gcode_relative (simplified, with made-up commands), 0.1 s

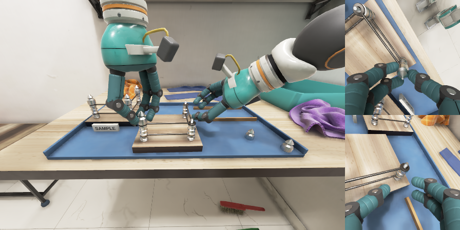R 490 -80 68, 53 55 -64, 85 -36 39, 32, tips 0 -28 147, 12 22 147, -12 22 147. L 405 62 92, 0 0 -100, -81 59 0, 8, tips 0 16 145, 12 -14 147, -12 -5 145. Base. Head -1 28. Camera 193 -1 202, 89 -1 -46, -1 -100 0

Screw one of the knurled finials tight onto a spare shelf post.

T1 G91 G1 X-2.9 Y-5.0 Z13.0 A-2.5 B1.9 C0.9 S29.1
T1 M100 (thumb) 0.0 1.1 0.2
T2 G91 G1 X0.0 Y0.0 Z0.0 A0.0 B0.0 C0.0 S12.8
T2 M100 (thumb) 0.0 1.9 0.3
T2 M100 (index) 0.0 -1.6 0.2
T2 M100 (middle) 0.0 -1.3 0.1
